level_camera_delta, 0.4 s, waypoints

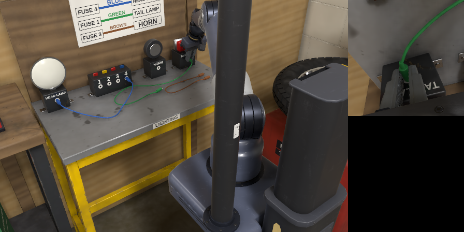R 47 637 1420, -21 93 31, -83 0 -55, 11. Base. Camera 1541, -2 56 83, 100 4 0

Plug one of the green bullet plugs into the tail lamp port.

R500499499500500500521 B500500500
